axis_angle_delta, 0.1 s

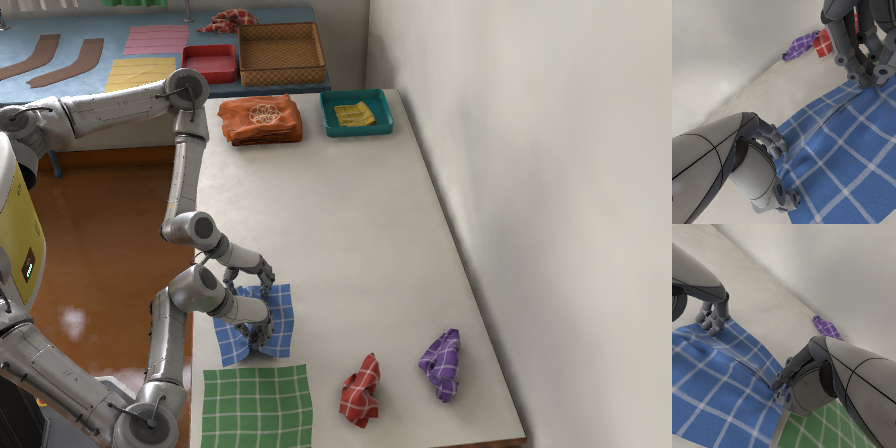R 566 -101 53, 0 0 -100, 100 10 -1, 0, tips 18 46 133, 26 57 135, 6 56 135, -11 52 132. L 561 67 16, 0 0 -100, -100 5 0, 55, tips 13 -15 134, 25 -86 135, 7 -86 135, -11 -87 132. Base. Camera 588 -1083 1288, 12 73 -68, 99 -14 2

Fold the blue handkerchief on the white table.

right position: 0.1 0.0 0.0; thumb: 0.2 1.7 -0.7; index: -0.3 -1.1 -0.5; middle: 0.0 -0.6 -0.3; ring: 0.0 0.0 0.0
left position: -0.1 0.0 -0.3; rotation: 0.13 0.99 -0.07 0.5; gripper: 5.2; thumb: 0.1 -0.3 0.0; index: 0.0 0.3 0.0; middle: 0.0 0.2 0.0; ring: 0.0 0.3 0.0
base: 0.0 0.0 0.0
